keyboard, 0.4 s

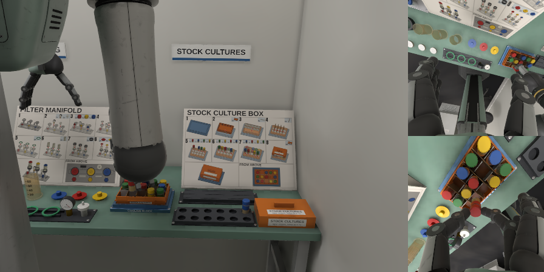R -224 416 853, 0 100 0, 69 0 -72, 17, tips 0 -19 144, 23 80 144, 0 16 146, -23 80 145. L -463 195 901, 0 100 0, 98 0 19, 126, tips 0 76 145, 23 -74 147, 0 -74 147, -23 -74 147. Base. Camera 529, 0 32 95, 100 -1 0

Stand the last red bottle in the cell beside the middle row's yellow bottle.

R> f11 x15 thumb 0 -1 0 index 0 -1 0 middle 0 3 2 ring 0 -1 0
